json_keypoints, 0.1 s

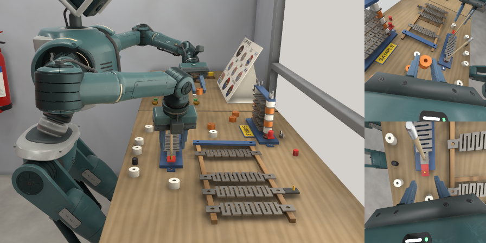R 337 -254 92, -5 34 -94, 99 16 0, 46. L 435 120 154, 19 -79 -58, -97 -23 0, 28. Base. Camera 338 -1173 490, 3 94 -34, 100 -2 1
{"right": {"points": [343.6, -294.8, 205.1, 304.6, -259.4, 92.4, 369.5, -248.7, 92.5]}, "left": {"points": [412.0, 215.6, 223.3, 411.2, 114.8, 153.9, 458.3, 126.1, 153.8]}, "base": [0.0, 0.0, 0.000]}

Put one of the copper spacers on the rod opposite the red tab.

{"right": {"points": [350.7, -347.8, 178.1, 307.7, -303.9, 69.9, 372.0, -289.8, 70.1]}, "left": {"points": [384.7, 187.4, 243.9, 384.2, 88.7, 174.9, 404.4, 90.8, 174.7]}, "base": [-0.3, 0.0, 0.000]}
